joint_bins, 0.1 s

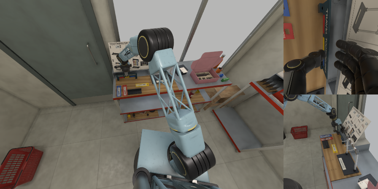R joints -31 48 8 82 -26 32 39, 786 493 122, 36 10 -93, 89 27 37, 22, tips 0 -24 176, 30 21 178, 0 21 178, -30 21 178. Torso joints 542. Base. Camera 12 214 843, 57 8 -82, 14 -99 0

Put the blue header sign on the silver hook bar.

127 130 127 128 128 126 129 37 128 128 128 128 128 128 128 128 128 128 128 128 128 128 128 128
